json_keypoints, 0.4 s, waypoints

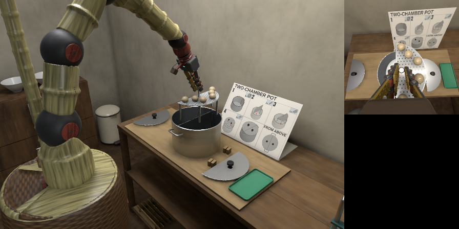R 678 284 359, 43 11 -90, 24 -97 -1, 17. Base. Camera 51 -800 860, 36 81 -46, 91 -42 -3
{"arm": {"points": [626.1, 270.6, 466.7, 673.4, 302.1, 359.4, 682.2, 266.6, 359.2]}, "base": [0.0, 0.0, 0.000]}

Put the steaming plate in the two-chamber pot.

{"arm": {"points": [631.0, 257.2, 450.5, 680.5, 280.3, 343.1, 685.6, 259.5, 343.1]}, "base": [-0.1, 0.0, 0.000]}
